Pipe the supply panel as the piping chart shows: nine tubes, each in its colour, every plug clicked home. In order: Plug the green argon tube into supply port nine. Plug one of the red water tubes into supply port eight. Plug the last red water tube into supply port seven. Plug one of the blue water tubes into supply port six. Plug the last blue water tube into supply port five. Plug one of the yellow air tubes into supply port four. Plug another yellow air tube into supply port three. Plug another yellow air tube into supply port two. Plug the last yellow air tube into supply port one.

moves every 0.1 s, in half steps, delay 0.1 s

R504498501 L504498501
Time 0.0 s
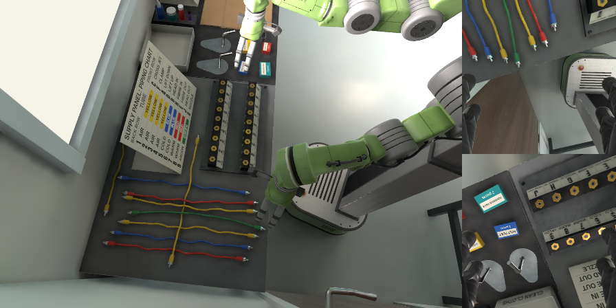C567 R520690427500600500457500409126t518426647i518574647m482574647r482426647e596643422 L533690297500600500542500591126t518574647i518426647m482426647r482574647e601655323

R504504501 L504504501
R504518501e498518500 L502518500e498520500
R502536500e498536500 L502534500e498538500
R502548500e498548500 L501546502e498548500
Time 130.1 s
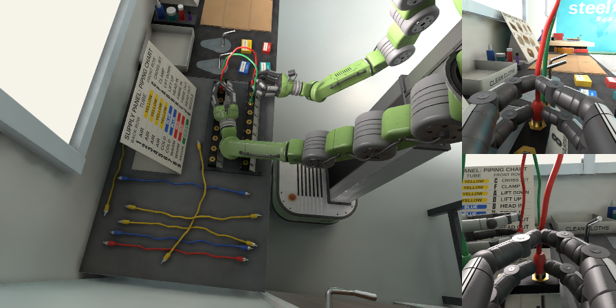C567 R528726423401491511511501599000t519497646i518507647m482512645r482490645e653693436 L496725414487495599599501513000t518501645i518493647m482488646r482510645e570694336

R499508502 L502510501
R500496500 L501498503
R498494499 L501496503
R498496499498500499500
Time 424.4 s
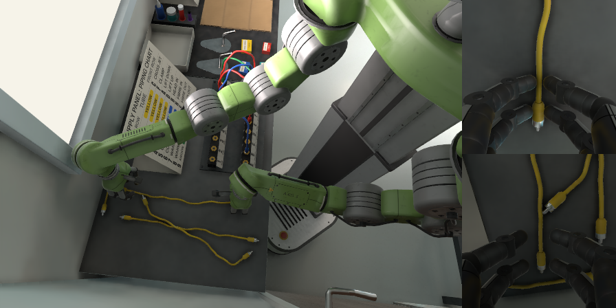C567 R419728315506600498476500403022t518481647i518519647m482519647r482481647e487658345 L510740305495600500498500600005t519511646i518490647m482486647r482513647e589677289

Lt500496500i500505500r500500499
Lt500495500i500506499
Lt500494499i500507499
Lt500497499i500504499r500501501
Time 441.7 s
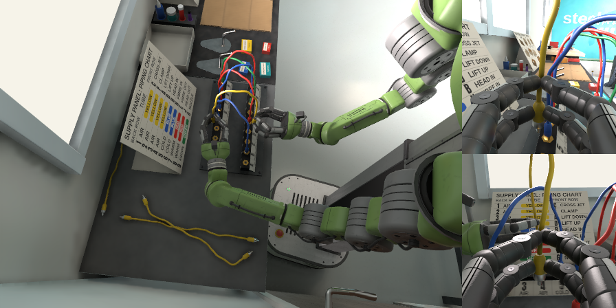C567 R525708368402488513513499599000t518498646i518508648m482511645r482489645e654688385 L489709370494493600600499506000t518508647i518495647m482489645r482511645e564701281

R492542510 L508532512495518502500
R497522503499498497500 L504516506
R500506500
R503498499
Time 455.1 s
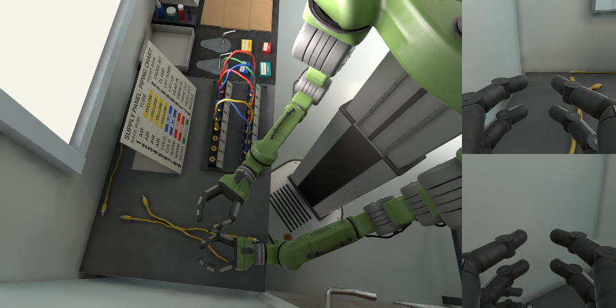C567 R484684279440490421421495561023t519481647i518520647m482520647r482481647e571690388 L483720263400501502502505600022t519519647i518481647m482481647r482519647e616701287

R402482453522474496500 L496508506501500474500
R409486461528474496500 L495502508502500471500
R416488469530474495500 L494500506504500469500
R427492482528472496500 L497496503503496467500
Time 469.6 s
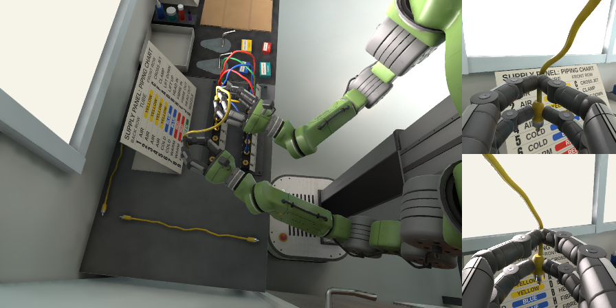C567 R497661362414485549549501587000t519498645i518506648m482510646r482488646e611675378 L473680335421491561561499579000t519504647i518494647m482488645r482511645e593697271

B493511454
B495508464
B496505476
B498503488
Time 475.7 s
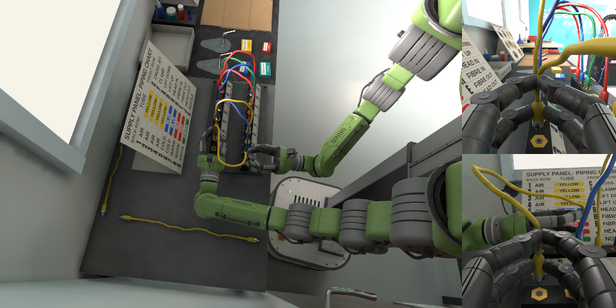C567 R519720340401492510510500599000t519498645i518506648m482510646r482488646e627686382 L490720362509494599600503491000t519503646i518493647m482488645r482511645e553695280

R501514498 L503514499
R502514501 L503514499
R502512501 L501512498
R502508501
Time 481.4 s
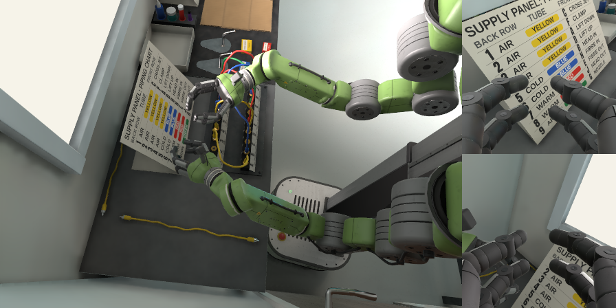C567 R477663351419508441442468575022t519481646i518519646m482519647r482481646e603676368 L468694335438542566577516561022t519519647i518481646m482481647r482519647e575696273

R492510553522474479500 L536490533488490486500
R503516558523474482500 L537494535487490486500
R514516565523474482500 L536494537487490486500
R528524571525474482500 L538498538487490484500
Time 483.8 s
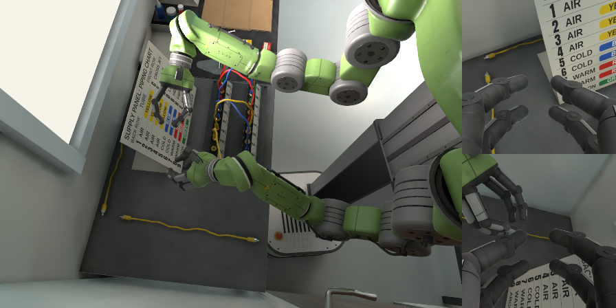C567 R457673344480548415405469504022t519481646i518519646m482519647r482481646e545662383 L464694316430567524542513590022t519519647i518481646m482481647r482519647e572690281

B526481580
B525482578
B524483574
B522484567
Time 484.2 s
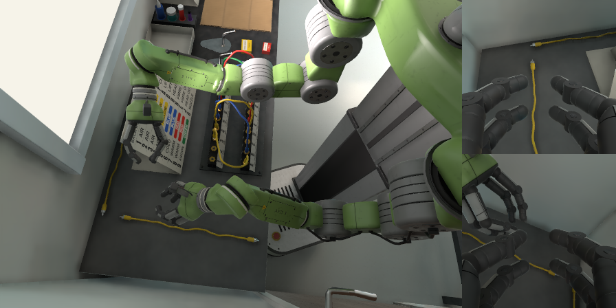C567 R445673316501548412407469482022t519481646i518519646m482519647r482481646e522662374 L458694290426567507521513597022t519519647i518481646m482481647r482519647e572690281

B520485559
B516488549
B513491539
B509493529
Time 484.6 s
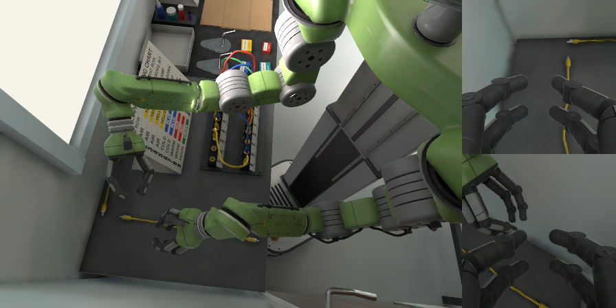C567 R440673295515548414411469467022t519481646i518519646m482519647r482481646e506662364 L458694272426567495505513599022t519519647i518481646m482481647r482519647e571690281

B505496517
hold
hold
hold
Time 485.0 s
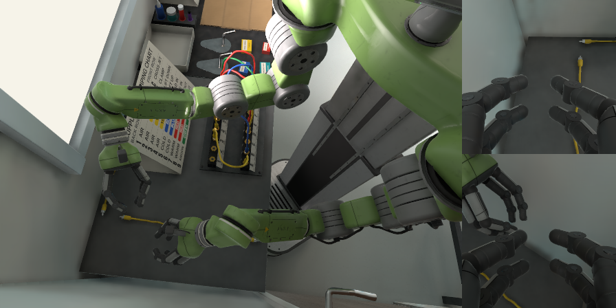C567 R440673289519548414412469463022t519481646i518519646m482519647r482481646e501662360 L459694267426567492500513599022t519519647i518481646m482481647r482519647e571690281

hold
hold
R502516499509494505500 L516512502500500494500
R504532499516488513500 L533524506501502487500
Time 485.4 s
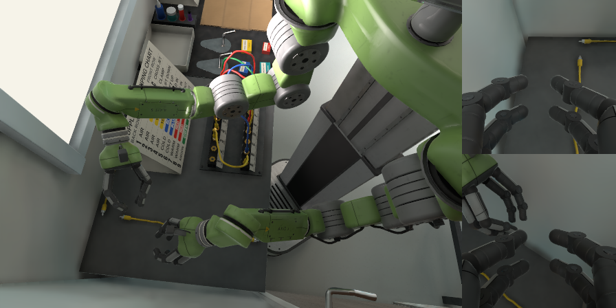C567 R440673289519549415413469463022t519481646i518519646m482519647r482481646e501662360 L459694267427567492500513599022t519519647i518481646m482481647r482519647e571690281

R504542499522484517500 L546530508502504484500
R503544501525482520500 L552534507501504480500
R500548500527480519500 L555536508500502478500
R497548499527480519500 L553536509502502478500
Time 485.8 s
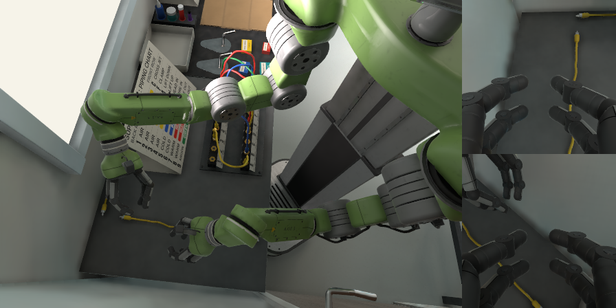C567 R440683289521564426422465447022t519481646i518519646m482519647r482481646e499662358 L468701268435576494504512599022t519519647i518481646m482481647r482519647e576690282

R496552500527480519500 L553538509502504478500
R494552500527480519500 L554536506502504478500
R493552499527478519500 L557536508501504476500
R488552498527478519500 L559534507501504476500
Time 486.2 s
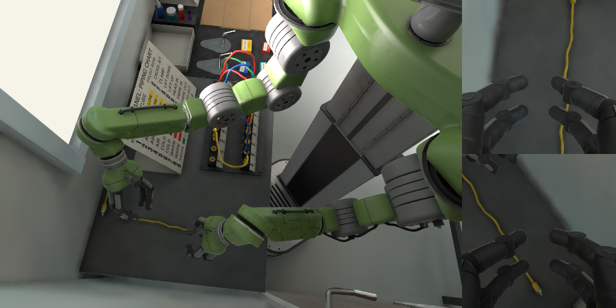C567 R439695290522580443436468430022t519481646i518519646m482519647r482481646e496662353 L480709270448585496508510599022t519519647i518481646m482481647r482519647e581689283

R482554498524478518500 L559534509501504476500
R478554500524478518500 L558532509501504476500
R474554500526478517500 L559532509502504473500
R472554500526478517500 L561532508502504473500
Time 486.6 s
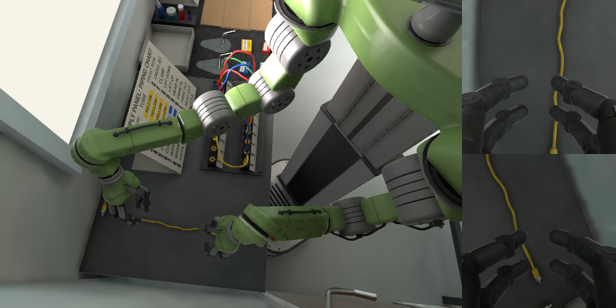C567 R434707290519591463453475415022t519481646i518519646m482519647r482481646e492663347 L493716272463593498512507599022t519519647i518481646m482481647r482519647e586688283

R470556499526476517500 L561532508503504475500
R466556501526476516500 L562530510500504474500
R464554501526476516500e483498479 L564528509500504474500e514494503
R465552503524478516500e491496482 L561528508501504476500e514496503
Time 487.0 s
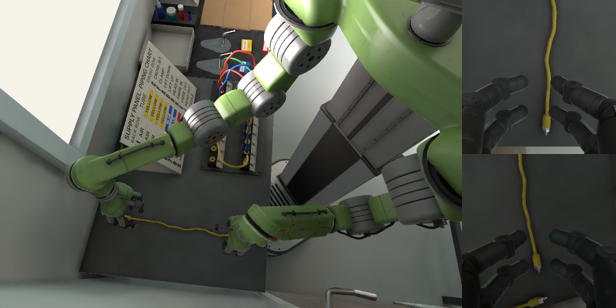C567 R427719290514598483471488405022t519481646i518519646m482519647r482481646e486663340 L506723274481598499516504599022t519519647i518481646m482481647r482519647e590686284

R471544503521480515500 L552522507503504480500
R477528503517484510500 L541514505502502482500
R489514500509492507500 L523508504
R498504501
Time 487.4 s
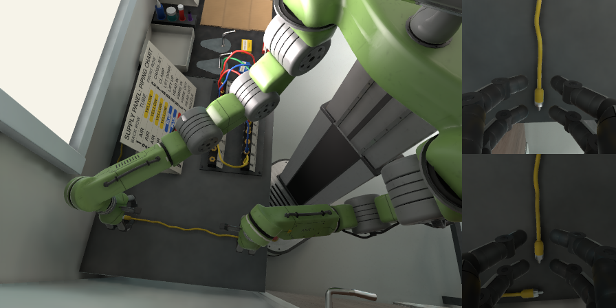C567 R421727291507600499485500401022t519481646i518519646m482519647r482481646e482661334 L516727275495600501519500598022t519519647i518481646m482481647r482519647e593685285

hold
hold
hold
hold
R501528502 L502528499
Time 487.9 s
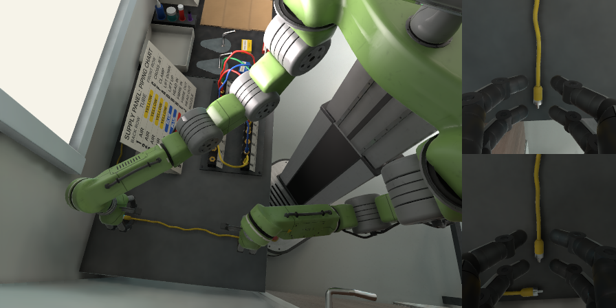C567 R421727291506600499485500401022t519481646i518519646m482519647r482481646e482662333 L516728275495600501518500598022t519519647i518481646m482481647r482519647e594684285

R501556502501502502500 L504554499500498500500
R501560502 L504558499
R500542500 L504544499500498500500
R503530501e497514499 L504530500e503504501
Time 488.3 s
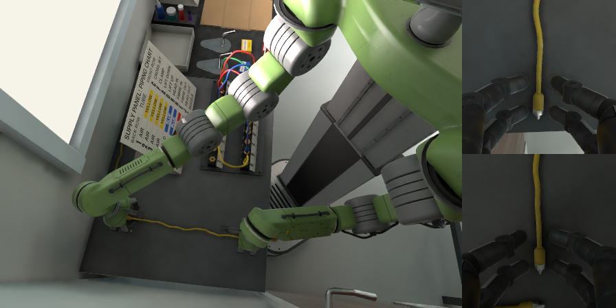C567 R420736291506600500484500401022t519481646i518519646m482519647r482481646e482664333 L516736275495600501518500598022t519519647i518481646m482481647r482519647e595687285

R503520501 L503520501
R503510501 L503510501
hold
hold
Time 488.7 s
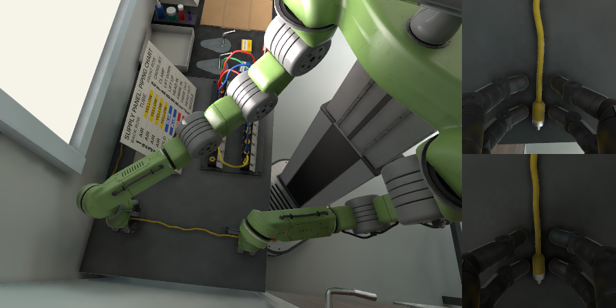C567 R420740291505600499484500401022t519481646i518519646m482518646r482481646e481666333 L517740275495600501517500599022t519519647i518481646m482481646r482519646e595688285

Rt500502500i500498500m500498500r500502500 Lt500497500i500502500m500502501r500498501
Rt500505500i500496500m500496500r500504500 Lt500495500i500505500m500504500r500496500
Ri500496500 Lt500495500
Rt500505500i500496500 Lt500495500i500505500m500505500r500495500
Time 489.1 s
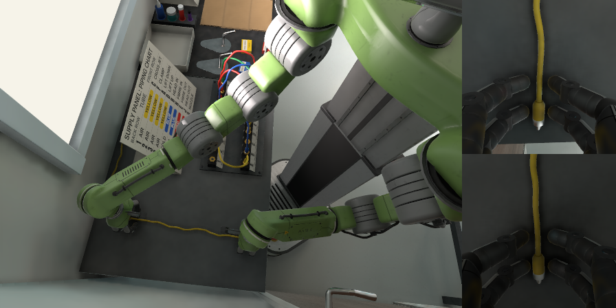C567 R420740291504600499484500401017t519484646i518516646m482517646r482483646e481666333 L517740275496600501517500599016t519515647i518484647m482482646r482518646e595688285

Rt500505500i500496500m500497501r500503501 Lt500495500i500505500r500496500
Rt500505500i500496500m500497501r500503501 Lt500495500i500505500m500504501r500496501
Rt500505500i500495500m500496501r500503501 Lt500495500i500505500m500504500r500496500
Rt500505500i500495500m500495500r500505500 Lt500495500i500505500m500504500r500496500
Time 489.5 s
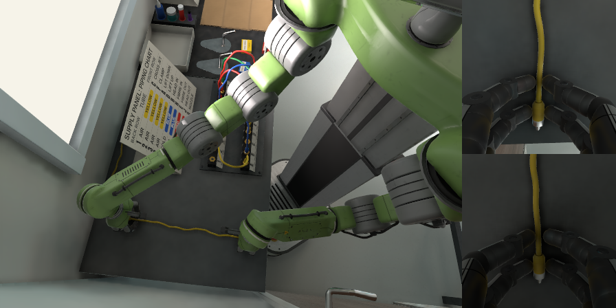C567 R420740291504600499484500401006t519490646i518512646m482514647r482485646e481666333 L517740275495600501517500599004t519509647i518489647m482486646r482514646e595688285

Rt500505500i500495500m500498500r500505500 Lt500495500i500505500m500501500r500500499
Rt500505500i500495500m500500499r500500499 Lt500494500i500506500r500501500
Rt500506500i500494500 Lt500493499i500507499
Rt500507499i500493499r500499500 Lt500497499i500508499
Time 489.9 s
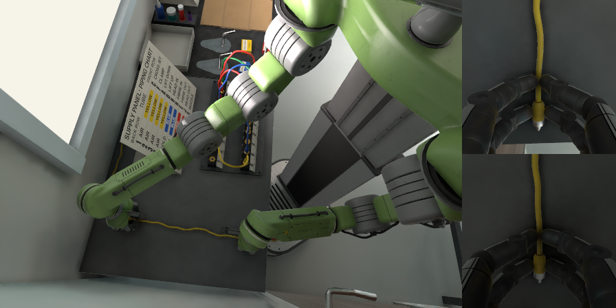C567 R420740291504600499484500401001t519493648i518509648m482514646r482487646e482666333 L517740275495600501517500599000t519507648i518491648m482486646r482514646e595688285

Rt500503498i500496498r500501500 Lt500484491i500522488m500519492r500482492
Rt500517491i500477488m500480492r500520492 Lt500471482i500539473m500536479r500464479
Rt500529481i500460472m500463478r500537478 Lt500462472i500549458m500546465r500454465
Rt500537473i500451459m500454466r500546466 Lr500455466
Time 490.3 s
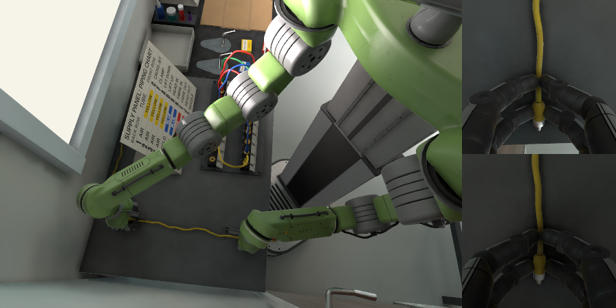C567 R420740291505600499484500401000t519494647i518509648m482512646r482488646e481666333 L517740275495600501517500599000t519506648i518493648m482489646r482511645e595688285

hold
Li500546459
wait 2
R505500502 L503498501
R505492502 L503492501
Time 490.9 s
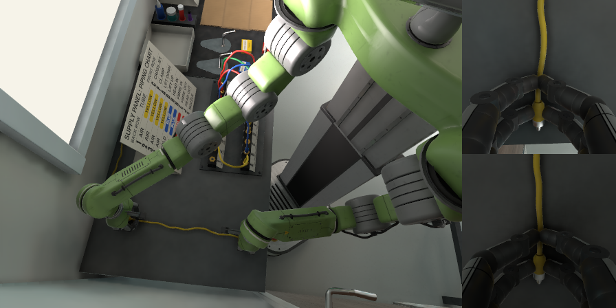C567 R420740291505600499484500401000t519495647i518508647m482511645r482489645e481666333 L517740275495600501517500599000t519504647i518494647m482489646r482511645e595688285

R503480503 L501478502
R503466501 L501466502
R503458501 L503460501
R503462503 L503464501
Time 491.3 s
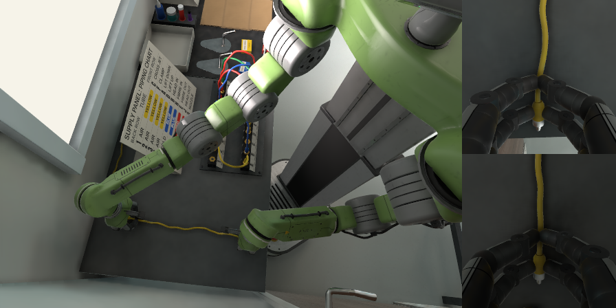C567 R420737291505600499484500401000t519495647i518508647m482511645r482489645e482665333 L516737275495600501517500599000t519504647i518494647m482489646r482511645e595687285

R503476501 L501476502
hold
hold
hold
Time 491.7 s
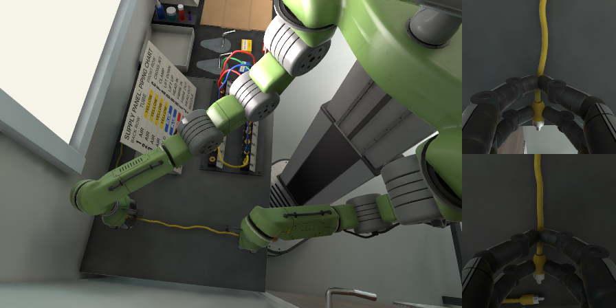C567 R421732291505600499484500401000t519495647i518508647m482511645r482489645e482664333 L517732275495600501517500599000t519504647i518494647m482489646r482511645e595685285

hold
R507486506492510501500e497496499 L491498499504502509500e501518502
R510472513484520504500 L478498500509504518500
R514458520478528504500 L470496499514504525500
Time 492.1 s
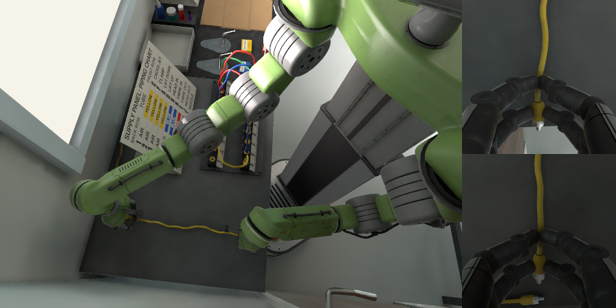C567 R421731291505600498482499402000t519495647i518508647m482511645r482489645e483664334 L516732275493600502518499598000t519504647i518494647m482489646r482511645e595686285

R518452523475530503500 L468494500514504529500
R514448525475530501500 L466492501514504531500
R509448522476530499500 L466492501514506531500
R501448519477532496500 L466490501512504530500
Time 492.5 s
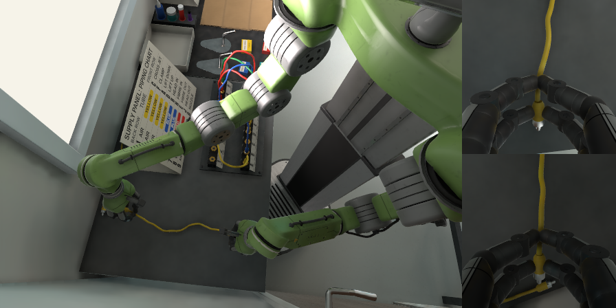C567 R423722295500598480462481409000t519495647i518508647m482511645r482489645e491668344 L508731275475596513521493597000t519504647i518494647m482489646r482511645e597689286

R496448517476532494500 L467490503512502530500
R495448515474530493500 L467484504512502530500
R496446512473530491500 L468480506510502530500
R499448509472528490500 L466474507508500531500
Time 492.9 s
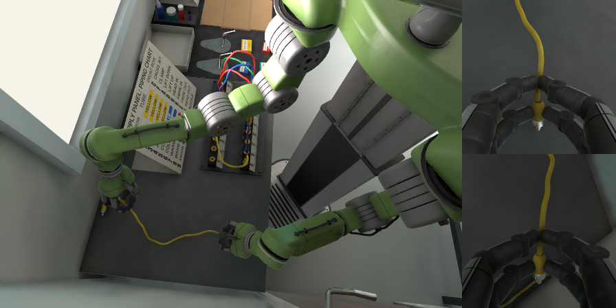C567 R422711298496593463443468425000t519495647i518508647m482511645r482489645e495668351 L500728276456587522526489596000t519504647i518494647m482489646r482511645e599692288

R500448504474528489500 L464470506508500531500
R500450500472526490500 L463464504508498531500
R499450496471524488500 L463462504508496531500
R497450493471524488500 L461458505507496529500
